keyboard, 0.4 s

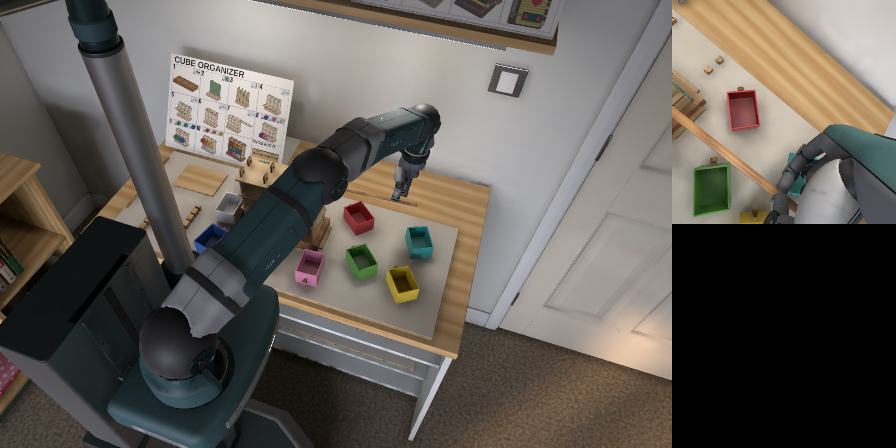R 175 892 826, -26 77 -58, 30 64 71, 0, tips 18 36 106, 20 53 108, 7 45 63. Base. Camera 1108, 2 76 65, 100 -3 0

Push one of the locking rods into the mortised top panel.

> a2 r9 w4
